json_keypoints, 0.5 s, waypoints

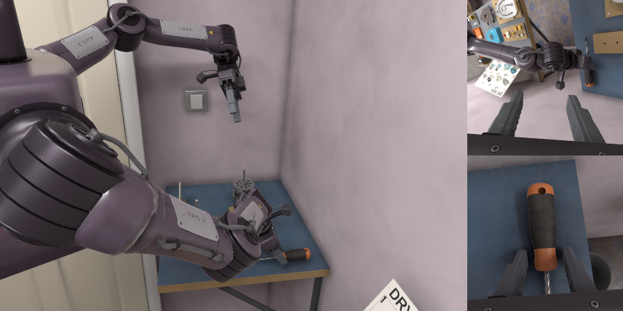R 623 -18 21, 44 -24 -87, -48 -88 0, 40. L 601 196 409, -28 -66 -70, 59 45 -66, 50. Base. Camera 48 -554 707, 54 73 -42, 81 -59 1
{"right": {"points": [569.6, 10.3, 124.5, 636.9, 8.1, 20.7, 608.1, -45.0, 20.6]}, "left": {"points": [634.7, 274.3, 493.2, 621.8, 211.5, 386.0, 580.3, 179.7, 432.3]}, "base": [0.0, 0.0, 0.000]}

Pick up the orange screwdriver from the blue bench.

{"right": {"points": [570.4, 9.6, 125.1, 628.5, -10.0, 21.5, 618.7, -28.0, 21.4]}, "left": {"points": [634.7, 274.2, 493.3, 621.8, 211.4, 386.1, 580.3, 179.6, 432.4]}, "base": [0.1, 0.0, 0.000]}
